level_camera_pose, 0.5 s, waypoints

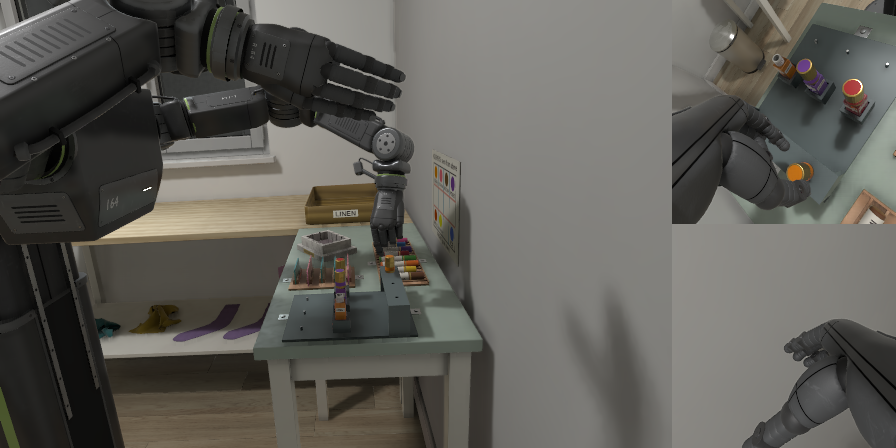R 28 -37 453, 74 20 64, 58 29 -76, 81, tips 13 -10 103, 18 89 104, 3 90 105, -11 90 102, -24 88 86. L 83 277 821, 9 94 33, 32 -34 88, 20, tips 13 -16 105, 13 -62 106, 5 -36 62, -8 -34 56, -18 -33 49. Base. Camera 398, -2 27 96, 100 6 0
R507491363574520564558529424081t500500500i500500500m500500500r500500500l500500500 L521569455509594533532466588020t500500500i500500500m500500500r500500500l500500500 B500500500

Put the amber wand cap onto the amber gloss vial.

L524579455501594535505465594020t501500500i500500499l500500501
